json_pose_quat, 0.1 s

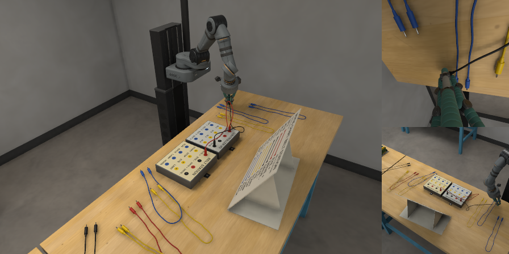R 439 -65 35, -20 37 -91, 54 -73 -42, 14. Base. Camera 1148 -1334 832, -52 64 -56, 80 60 -5
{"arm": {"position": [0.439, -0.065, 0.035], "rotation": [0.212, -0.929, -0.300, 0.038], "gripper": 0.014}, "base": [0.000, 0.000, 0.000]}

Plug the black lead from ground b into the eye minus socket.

{"arm": {"position": [0.455, -0.076, 0.064], "rotation": [0.184, -0.928, -0.323, -0.008], "gripper": 0.000}}
